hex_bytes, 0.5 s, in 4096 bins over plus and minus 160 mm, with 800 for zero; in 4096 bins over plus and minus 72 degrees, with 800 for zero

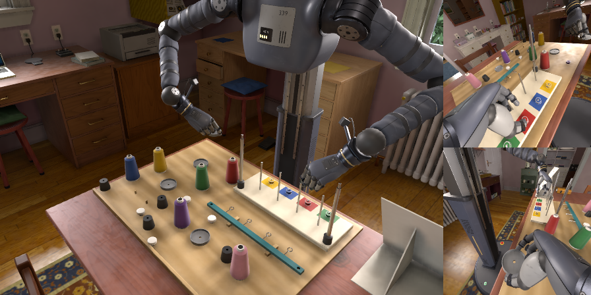R -35 651 1200, 41 83 37, 68 0 -74, 36, tips 15 10 125, 15 78 125, 7 45 62, -10 42 57, -22 41 51. L 273 633 826, -7 94 33, 98 -1 22, 19, tips 15 -23 124, 15 -71 125, 6 -43 74, -10 -41 65, -21 -39 60. Base. Camera 746, 0 52 85, 100 1 0

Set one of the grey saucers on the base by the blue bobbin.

90480367D800800800C7D80080080080080080080080080080080080080080080089D801648800800800CEB800800800800800800800800800800800800800800800800800800
